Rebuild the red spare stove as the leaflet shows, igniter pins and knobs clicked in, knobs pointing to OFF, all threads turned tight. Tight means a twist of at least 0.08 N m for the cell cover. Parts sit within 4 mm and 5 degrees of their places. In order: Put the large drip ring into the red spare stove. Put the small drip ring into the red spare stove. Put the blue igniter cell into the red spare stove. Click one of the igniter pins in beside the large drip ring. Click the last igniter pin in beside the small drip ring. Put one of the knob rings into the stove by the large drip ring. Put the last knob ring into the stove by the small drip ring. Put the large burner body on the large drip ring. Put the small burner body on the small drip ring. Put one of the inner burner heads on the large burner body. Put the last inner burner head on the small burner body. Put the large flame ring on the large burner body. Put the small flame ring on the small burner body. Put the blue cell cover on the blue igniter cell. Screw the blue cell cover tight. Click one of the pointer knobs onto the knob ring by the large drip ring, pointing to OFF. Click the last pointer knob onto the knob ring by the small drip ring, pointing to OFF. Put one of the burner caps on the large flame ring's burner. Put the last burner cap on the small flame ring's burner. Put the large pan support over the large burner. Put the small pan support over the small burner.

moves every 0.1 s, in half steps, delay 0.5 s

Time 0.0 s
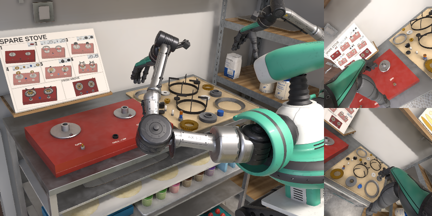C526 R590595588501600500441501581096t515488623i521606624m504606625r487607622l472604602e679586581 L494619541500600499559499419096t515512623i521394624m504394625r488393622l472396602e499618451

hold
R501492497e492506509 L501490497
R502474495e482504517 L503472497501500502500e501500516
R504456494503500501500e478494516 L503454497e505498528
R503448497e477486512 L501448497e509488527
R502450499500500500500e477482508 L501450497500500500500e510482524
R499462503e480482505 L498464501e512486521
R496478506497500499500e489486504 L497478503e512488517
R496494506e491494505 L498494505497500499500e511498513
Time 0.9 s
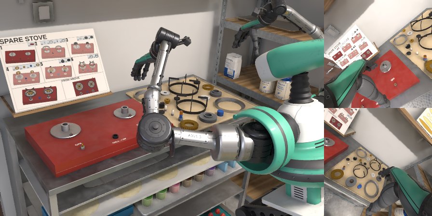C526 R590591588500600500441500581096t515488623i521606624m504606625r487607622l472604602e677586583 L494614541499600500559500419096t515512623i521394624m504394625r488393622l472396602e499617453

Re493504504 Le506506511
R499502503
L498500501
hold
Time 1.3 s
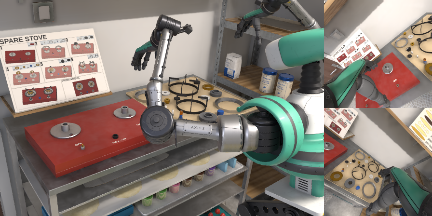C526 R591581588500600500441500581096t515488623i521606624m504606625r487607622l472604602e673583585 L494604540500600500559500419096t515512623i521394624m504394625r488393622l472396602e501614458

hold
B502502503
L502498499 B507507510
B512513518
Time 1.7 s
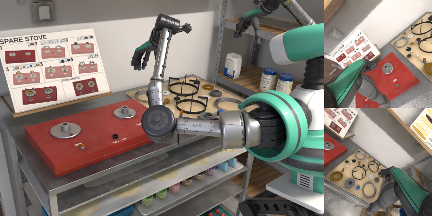C526 R590581589500600499441501581096t515488623i521606624m504606625r487607622l472604602e671583586 L494605541500600499559499419096t515512623i521394624m504394625r488393622l472396602e503614460

B518519526
B523525533
B527529540
B529533545
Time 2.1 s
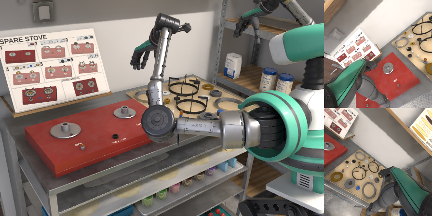C526 R589581588500600500440500580096t515488623i521606624m504606625r487607622l472604602e670582586 L493604540500600499559499420096t515512623i521394624m504394625r488393622l472396602e502614460

B532536549
B534539552
B535540554
B536540554
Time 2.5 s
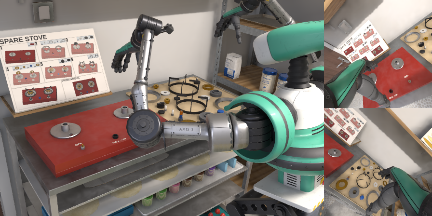C526 R566581586500600500433500575096t515488623i521606624m504606625r487607622l472604602e651582590 L474604529500600499566499425096t515512623i521394624m504394625r488393622l472396602e493614451

B535539553
R504498499 B533537550
B530534546
B527530541
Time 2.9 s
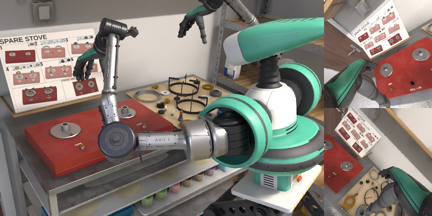C526 R527581576500600500423500564096t515488623i521606624m504606625r487607622l472604602e612582593 L446604506500600499577499436096t515512623i521394624m504394625r488393622l472396602e476614433

B524525535
B519520528
B514515521
B508509512
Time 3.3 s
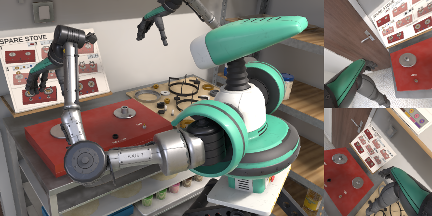C526 R489581560501600500414501551096t515488623i521606624m504606625r487607622l472604602e570582590 L419605478501600499586499449096t515512623i521394624m504394625r488393622l472396602e461614410

hold
hold
hold
hold
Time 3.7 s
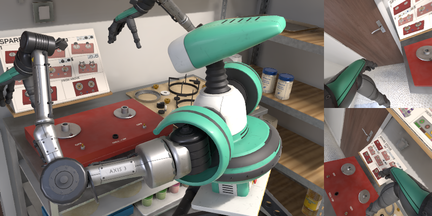C526 R467581546501600500409501542096t515488623i521606624m504606625r487607622l472604602e542582584 L406605458501600499591499458096t515512623i521394624m504394625r487393622l472396602e454614393

hold
hold
hold
hold
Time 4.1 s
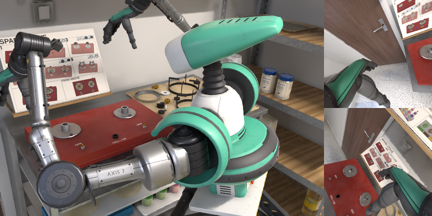C526 R465581545500600500409500541096t515488623i521606624m504606625r487607622l472604602e537582582 L405604456501600499591499459096t515512623i521394624m504394625r488393622l472396602e452614390

hold
R499500498
R497502497496500501500
R494506494494498502500
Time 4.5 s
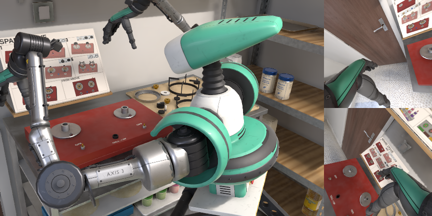C526 R465581544500600500409500541096t515488623i521606624m504606625r487607622l472604602e537582582 L404605456501600499591499459096t515512623i521394624m504394625r488393622l472396602e452614390

R491506492493496504500
R488508489489496506500e508506506
R487512486485496505500e511506507
R485512482481496506500e509510508
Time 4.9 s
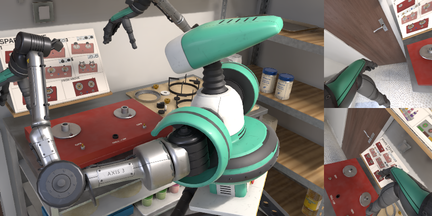C526 R465581544500600499409500541096t515488623i521606624m504606625r487607622l472604602e537582582 L405604456501600499591499459096t515512623i521394624m504394625r488393622l472396602e452614390

R482512479480496509500e507514508
R481514475475496508500e510516509
R480514473472496510500e511514509
R480512471468496511500e514516510
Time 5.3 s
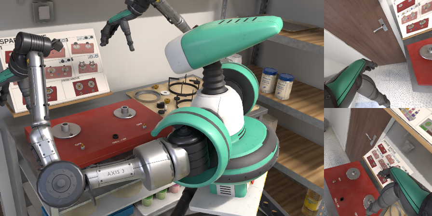C526 R462583542497600492408500538096t515488623i521606624m504606625r487607622l472604602e538584583 L405605456501600499591499459096t515512623i521394624m504394625r488393622l472396602e452614390

R481510468465496510500e512520511
R482508466461498509500e514520510
R484504465457498510500e519522513
R484502465453498510500e521522512
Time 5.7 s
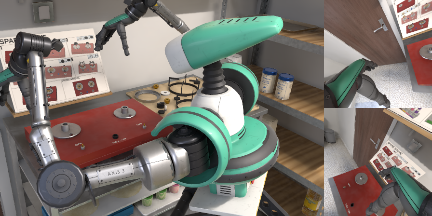C526 R458586536492597475406501535096t515488623i521606624m504606625r487607622l472604602e539586585 L405604456501600499591499459096t515512623i521394624m504394625r488393622l472396602e452614390

R485496467448500509500e521526512
R488490470444502509500e523526511
R488484477441504507500e527524512
R490478482437506509500e531522511
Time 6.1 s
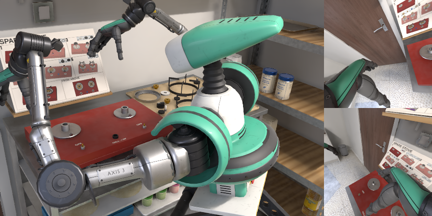C526 R454588528486586450405504532096t515488623i521606624m504606625r487607622l472604602e542590587 L405604456501600499591499459096t515512623i521394624m504394625r488393622l472396602e453614390

R489474493432508506500e531526511
R491468505430508505500e528524507
R491468518427512504500e532526508
R492466532425514504500e536522507
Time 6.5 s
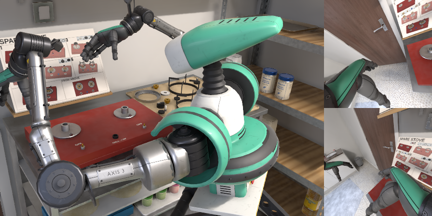C526 R450585520481558421405510530096t515488623i521606624m504606625r487607622l472604602e546596589 L405604456501600499591499459096t515512623i521394624m504394625r488393622l472396602e452614390

R492468551423516503500e535522505
R493470568419520504500e537522504
R497480585417522505500e541518503
R499490604417524505500e543518502
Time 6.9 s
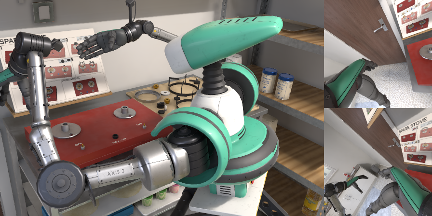C526 R448577518474512404406522528096t515488623i521606624m504606625r487607622l472604602e553601591 L405604456501600499591499459096t515512623i521394624m504394625r488393622l472396602e452614390

R505502621417530505500e542518500
R516516628418532507500e544516500
R525534642418536507500e544512498
R538550648420540508500e543508496
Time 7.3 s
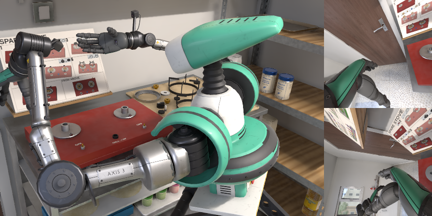C526 R446569531462456418409535523096t515488623i521606624m504606625r487607622l472604602e560605593 L405605456501600499591499459096t515512623i521394624m504394625r488393622l472396602e452614390

R555566650423546509500
R574578648424550513500
R593582644428554518500
R613580635434560524500
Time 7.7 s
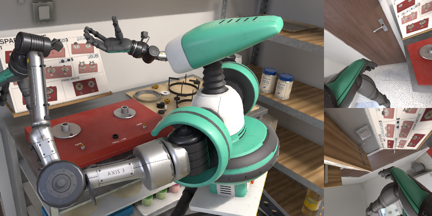C526 R447569560451418470413545519096t515488623i521606624m504606625r487607622l472604602e570609593 L405604456501600499591499459096t515512623i521394624m504394625r488393622l472396602e452614390

R632576622440564529500
R649572603448566534500
R668568591455574536500
R691568589456586532500
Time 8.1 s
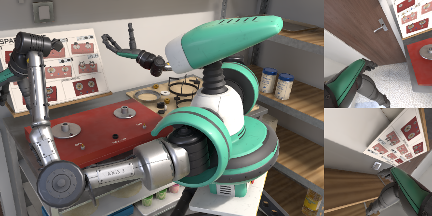C526 R461584595459416536416550522096t515488623i521606624m504606625r487607622l472604602e579610591 L405604456501600499591499459096t515512623i521394624m504394625r488393622l472396602e452614390

R695562594455588517500
R674552591452578502500
R650542580448562497500
R634536566443550500500e541494478
